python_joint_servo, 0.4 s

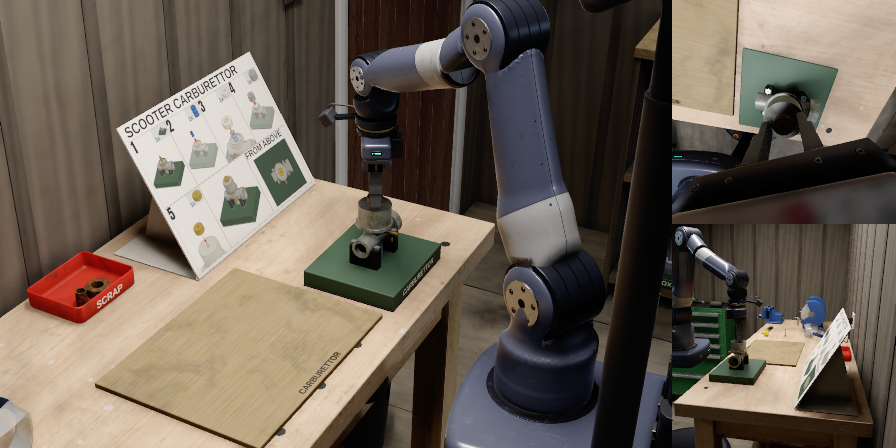R joints 35 28 85 0 67 -57, 420 -253 156, -1 0 -100, 37 -93 0, 38. Torso joints 526. Base. Camera -122 1259 1017, 33 -80 -50, -93 -38 0
arm.servo_j([0.613, 0.483, 1.487, -0.002, 1.176, -0.993])
arm.gripper.move(0.038)
torso.move(0.526)
base.move(0.000, 0.000, 0.000)

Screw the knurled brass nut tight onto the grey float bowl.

arm.servo_j([0.616, 0.482, 1.489, 0.005, 1.174, -1.808])
arm.gripper.move(0.019)
